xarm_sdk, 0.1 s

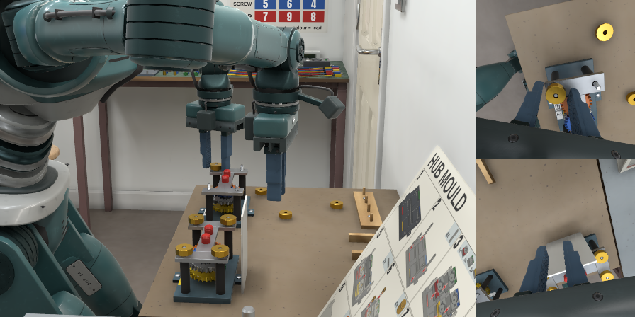R 370 -223 151, 0 0 -100, -29 -96 0, 21. L 294 141 84, 1 -1 -100, 84 -54 1, 33. Base. Camera 248 -1188 485, 6 96 -28, 100 -7 -1
right.set_servo_cartesian([369.8, -223.4, 150.8, 179.8, -0.2, -17.1])
right.set_gripper_position(161)
left.set_servo_cartesian([293.8, 141.3, 84.2, 179.5, 0.1, 57.2])
left.set_gripper_position(256)
base.move(0.0, 0.0, 0.0)

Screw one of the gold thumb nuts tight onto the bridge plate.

right.set_servo_cartesian([369.9, -223.8, 150.4, 179.9, -0.2, -17.1])
left.set_servo_cartesian([293.7, 140.8, 84.4, 179.6, 0.0, 85.8])
base.move(-0.2, 0.1, 0.0)
